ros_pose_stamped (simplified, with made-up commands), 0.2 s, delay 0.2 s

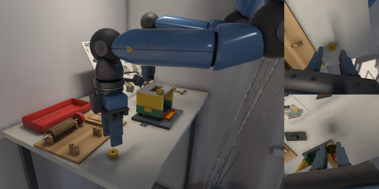R 470 -75 122, 0 0 -100, -30 -95 0, 25. L 387 297 64, -1 0 -100, -86 52 0, 43. Base. Camera 130 626 326, 44 -83 -34, -88 -47 2
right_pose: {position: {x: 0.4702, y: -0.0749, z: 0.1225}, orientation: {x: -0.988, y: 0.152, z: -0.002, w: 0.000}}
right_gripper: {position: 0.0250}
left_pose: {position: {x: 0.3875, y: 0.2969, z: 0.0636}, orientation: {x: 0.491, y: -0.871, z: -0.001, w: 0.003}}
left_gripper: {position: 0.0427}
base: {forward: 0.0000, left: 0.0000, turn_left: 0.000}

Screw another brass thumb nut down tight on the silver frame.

right_pose: {position: {x: 0.4326, y: -0.0368, z: 0.1610}, orientation: {x: -0.997, y: 0.073, z: 0.008, w: 0.001}}
right_gripper: {position: 0.0153}
left_pose: {position: {x: 0.3874, y: 0.2968, z: 0.0636}, orientation: {x: 0.491, y: -0.871, z: -0.001, w: 0.003}}
base: {forward: 0.0001, left: -0.0001, turn_left: 0.000}
